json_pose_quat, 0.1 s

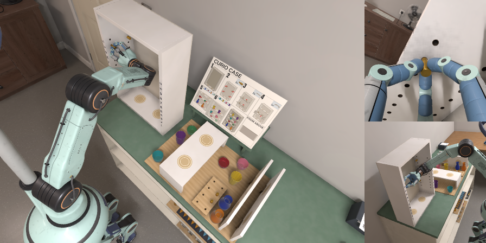R 542 376 388, 9 100 1, 100 -9 0, 7, tips 0 -11 146, 10 6 146, -10 6 146. Base. Camera 57 -450 1071, 46 34 -82, 67 -74 7
{"arm": {"position": [0.542, 0.376, 0.388], "rotation": [0.479, -0.519, -0.476, -0.524], "gripper": 0.007, "thumb": [0.000, -0.011, 0.146], "index": [0.010, 0.006, 0.146], "middle": [-0.010, 0.006, 0.146]}, "base": [0.000, 0.000, 0.000]}

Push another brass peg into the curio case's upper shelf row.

{"arm": {"position": [0.544, 0.381, 0.388], "gripper": 0.025, "thumb": [0.000, 0.014, 0.130], "index": [-0.019, -0.015, 0.120], "middle": [0.020, -0.010, 0.122]}}
